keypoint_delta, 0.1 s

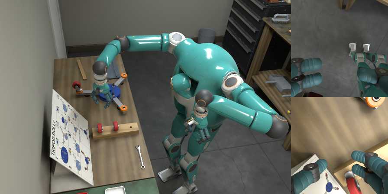R -185 1047 1130, -1 100 -1, 95 1 -30, 36, tips 0 -27 145, 12 26 147, -12 26 147. L 275 978 857, 0 100 0, -54 0 84, 46, tips 0 32 129, 12 -31 130, -12 -31 130. Base. Camera 1187, 3 66 75, 100 -5 0

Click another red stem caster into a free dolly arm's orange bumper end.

R534501458494500489507500514t500501501i500500500m500500500 L500500500502500496498500503t500499500i500500500m500500500 B500500500
